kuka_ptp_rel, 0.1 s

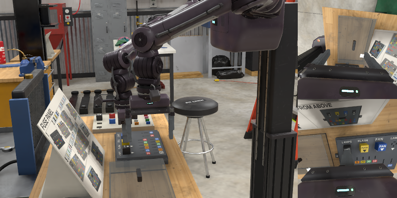R joints 68 -12 -90 37 -75 -17 144, 515 76 69, 0 0 -100, -12 -99 0, 0. L joints 102 55 -124 98 -65 4 35, 475 315 163, 0 0 -100, 99 -12 0, 110. Torso joints 938. Base. Camera 697 1354 565, -20 -94 -26, -98 22 -3

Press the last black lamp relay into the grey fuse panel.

R: PTP_REL {A1 0.06, A2 0.06, A3 0.09, A4 0.30, A5 -0.23, A6 -0.10, A7 0.25}
R: GRIP(40.0)
